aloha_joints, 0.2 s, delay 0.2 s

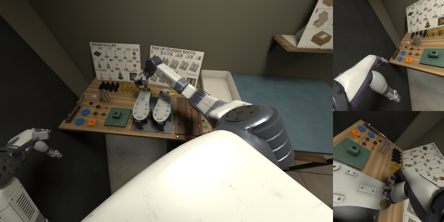R joints 40 32 -23 76 53 -72 -21, 658 -284 132, -1 -1 -100, 85 53 -2, 11, tips 15 29 124, 15 65 126, 7 43 74, -10 41 65, -22 39 59. L joints 19 18 -10 135 12 -102 28, 496 197 253, 18 -9 -98, -98 -8 -18, 96, tips 15 12 123, 21 -106 124, 4 -106 125, -13 -107 122, -28 -104 102. Torso joints 817. Base. Head -40 54. Camera 106 -47 670, 45 -37 -81, -64 -77 0
[0.332, 0.315, -0.175, 2.353, 0.214, -1.787, 0.480, 1.00, 0.015, 0.012, 0.123, 0.021, -0.106, 0.124, 0.004, -0.106, 0.125, -0.013, -0.107, 0.122, -0.028, -0.104, 0.102, 0.699, 0.565, -0.406, 1.335, 0.923, -1.249, -0.358, 0.11, 0.015, 0.029, 0.124, 0.015, 0.065, 0.126, 0.007, 0.043, 0.074, -0.010, 0.041, 0.065, -0.022, 0.039, 0.059, 0.817, 0.000, 0.000, 0.000, -0.689, 0.948]

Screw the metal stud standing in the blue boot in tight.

[0.331, 0.316, -0.174, 2.353, 0.215, -1.787, 0.480, 1.00, 0.015, 0.012, 0.123, 0.021, -0.106, 0.124, 0.004, -0.106, 0.125, -0.013, -0.107, 0.122, -0.028, -0.104, 0.102, 0.991, 0.473, -0.503, 0.789, 1.308, -1.545, -1.376, 0.11, 0.015, 0.029, 0.124, 0.015, 0.064, 0.126, 0.007, 0.043, 0.075, -0.010, 0.040, 0.066, -0.021, 0.039, 0.059, 0.817, 0.000, 0.000, 0.000, -0.689, 0.948]
